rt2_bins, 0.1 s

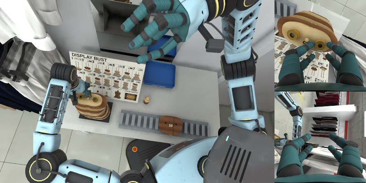R 365 142 767, -12 96 -25, -2 25 97, 44, tips 19 -30 131, 19 30 131, -19 30 131, -19 -30 131. L 506 335 273, 0 -1 -100, 15 99 -1, 31, tips 19 24 131, 19 -24 131, -19 -22 131, -19 23 131. Base. Camera 203 226 1006, 28 -20 -94, -35 -93 9

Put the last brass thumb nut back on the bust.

0 128 128 128 128 128 128 152 128 128 128 128 128 128 128 128 128 128 128 128 127 131 128 128 128 174 181 128 128 128 128 128 128 128 127 128 128 128 128 128 128 128
